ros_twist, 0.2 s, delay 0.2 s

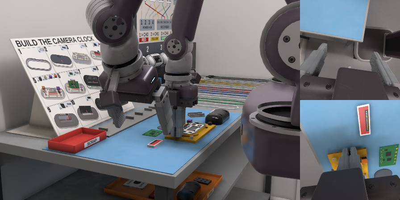R 346 -189 808, 0 0 -100, 99 -10 0, 5. L 336 77 900, -5 -50 -87, -99 11 -1, 94. Base. Camera 71 734 1089, 35 -92 -20, -93 -35 0

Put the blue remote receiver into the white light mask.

right_twist: {linear: {x: -0.001, y: -0.026, z: 0.045}, angular: {x: -0.01, y: 0.05, z: 0.00}}
right_gripper: {position: 0.000}
left_twist: {linear: {x: 0.000, y: 0.000, z: 0.000}, angular: {x: 0.00, y: 0.00, z: 0.00}}
left_gripper: {position: 0.094}
cmd_vel: {linear: {x: 0.000, y: 0.000}, angular: {z: 0.00}}
